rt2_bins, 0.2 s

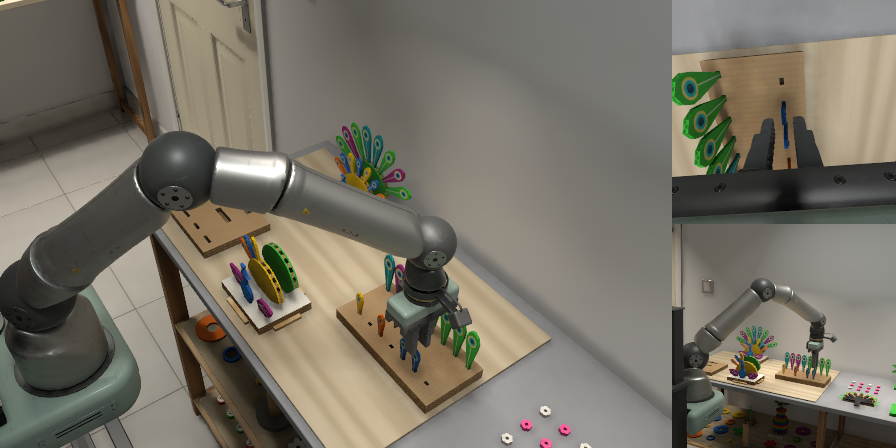R 524 -358 107, 0 0 -100, -100 1 0, 19. Camera 12 -855 971, 43 62 -65, 82 -58 0

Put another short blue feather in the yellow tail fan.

0 128 128 121 128 128 128 212
